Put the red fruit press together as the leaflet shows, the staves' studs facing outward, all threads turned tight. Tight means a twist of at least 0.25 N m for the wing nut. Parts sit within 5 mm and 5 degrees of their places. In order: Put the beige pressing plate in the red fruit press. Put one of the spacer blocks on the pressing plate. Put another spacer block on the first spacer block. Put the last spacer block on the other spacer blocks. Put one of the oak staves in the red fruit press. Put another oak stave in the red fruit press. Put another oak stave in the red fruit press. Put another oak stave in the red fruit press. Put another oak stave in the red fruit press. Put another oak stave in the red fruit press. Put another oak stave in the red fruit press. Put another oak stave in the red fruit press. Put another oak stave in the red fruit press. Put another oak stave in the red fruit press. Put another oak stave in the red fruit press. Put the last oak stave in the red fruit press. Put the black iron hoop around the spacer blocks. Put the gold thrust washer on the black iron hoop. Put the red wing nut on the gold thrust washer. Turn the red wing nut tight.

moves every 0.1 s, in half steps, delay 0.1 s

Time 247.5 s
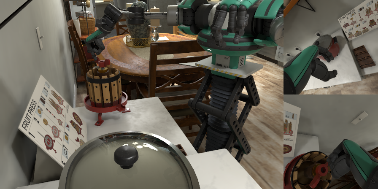C525 R450578521500600500406500534000t521544580i518545624m506544575r490540566l478538559e496542592 L559536399500600500590500544033t515477624i523429626m506429625r490460566l478461559e632550429

R565500520i499504501
R565502492i499504501
R558502468i499504501
R539502447i499504501
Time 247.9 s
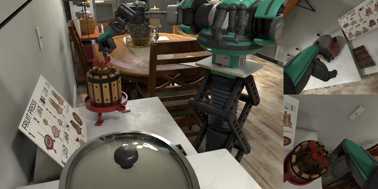C525 R463578523499600500406500534000t521544580i517548625m506544575r490540566l478538559e497542599 L560536399500600500590500544033t515478624i523429626m506429625r490460566l478461559e632550429

R518500436
R492500435e495492436
R470500441
R451502459
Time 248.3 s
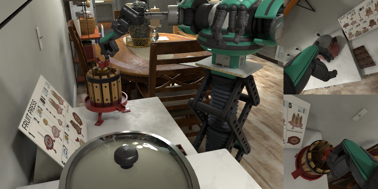C525 R465578510500600500406500534000t521544580i517549625m506544575r490540566l478538559e496542588 L560536399500600500590500544033t515477624i523429626m506429625r490460566l478461559e632550429

R439502483
R436502510
R442502532
R459502552
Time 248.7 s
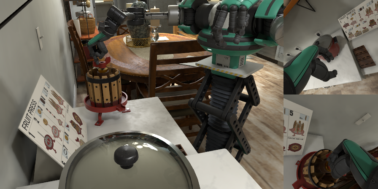C525 R453579508501600501406500534000t521544580i517547624m506544575r490540566l478538559e496541582 L560536398500600500590500544033t515478624i523429626m506429625r490460566l478461559e632550429

R482500564i499505502
R508500565i499506502
R530502559i499504501e508496565
R549502541i499502501
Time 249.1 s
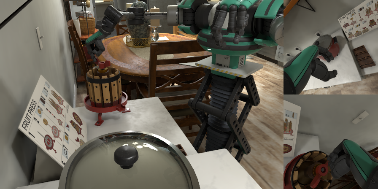C525 R450579521500600500406500534000t521544580i517551626m506544575r490540566l478538559e496542593 L560536399500600500590500544033t515478624i523429626m506429625r490460566l478461559e632550429

R562500519i499502501
R566502494i500498499
R559500470i500499500
R540500449i500498500
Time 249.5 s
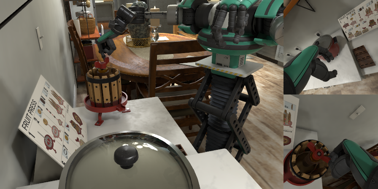C525 R463580523499600500406500534000t521544580i516554626m506544575r490540566l478538559e497542600 L560536399500600500590500544033t515478624i523429626m506429625r490460566l478461559e632550429

R521500437i500497499
R494502434
R470502441i501495498e497492439
R451502459
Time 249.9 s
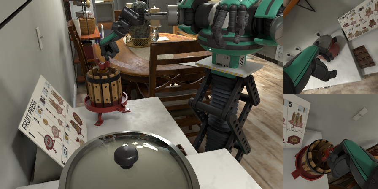C525 R465580511500600500406500534000t521544580i517548625m506544575r490540566l478538559e496542588 L560536399500600500590500544033t515478624i523429626m506429625r490460566l478461559e632550429

R438500481
R437500507i500501500
R442502532i500501500
R459502552i499504501
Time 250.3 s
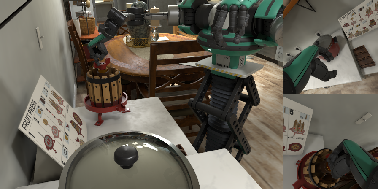C525 R453580508501600500406500534000t521544580i518544623m506544575r490540566l478538559e496541582 L560536398500600500590500544033t515477624i523429626m506429625r490460566l478461559e632550429

R479502563i499505502
R500500560i499506502
R515500549i499503501
R519500533i499503501e505494536
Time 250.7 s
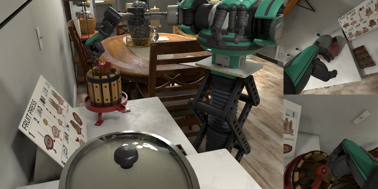C525 R449581520500600500406500534000t521544580i517547624m506544575r490540566l478538559e496542592 L560536399500600500590500544033t515478624i523429626m506429625r490460566l478461559e632550429

R519500521
R518500515
R517500513
hold
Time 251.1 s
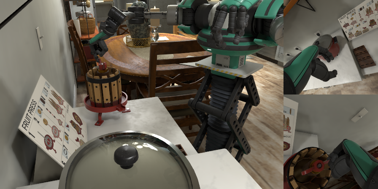C525 R453580523499600499406499534000t521544580i517552626m506544575r490540566l478538559e497542598 L559536398500600500590500544033t515477624i523429626m506429625r490460566l478461559e632550429

Ri500497499
R509502511
hold
Ri500497499
R505502509i501494498
